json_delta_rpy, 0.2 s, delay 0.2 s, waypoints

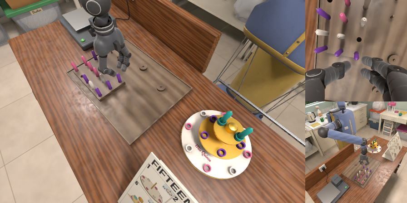R 800 -267 119, -1 0 -100, -94 -34 0, 22, tips 0 -23 176, 15 22 178, -15 21 178. Camera 898 179 594, -26 -43 -86, -85 52 0

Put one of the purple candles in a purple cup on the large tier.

{"arm": {"position": {"x": 1.5, "y": -0.3, "z": -10.4}, "rotation": {"roll": -0.3, "pitch": 0.3, "yaw": 0.0}, "thumb": {"thumb_x": 0.0, "thumb_y": -0.9, "thumb_z": 0.5}, "index": {"index_x": 0.0, "index_y": 0.9, "index_z": 0.4}, "middle": {"middle_x": 0.0, "middle_y": 0.0, "middle_z": -0.6}}}
